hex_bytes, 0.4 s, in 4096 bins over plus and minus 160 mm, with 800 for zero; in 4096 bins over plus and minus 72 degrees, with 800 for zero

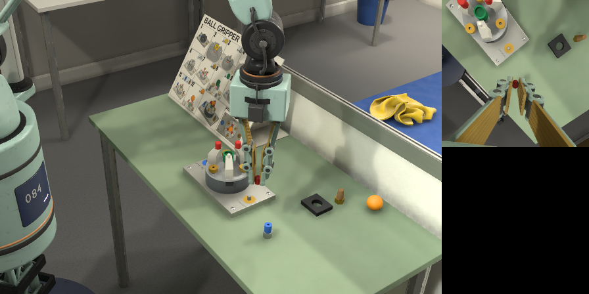R 93 773 1069, 2 100 -2, 97 -2 -22, 13. Base. Camera 1693, 1 55 84, 100 -1 0

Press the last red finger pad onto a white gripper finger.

C1D4FC7AB8037FA6AEF60800800800
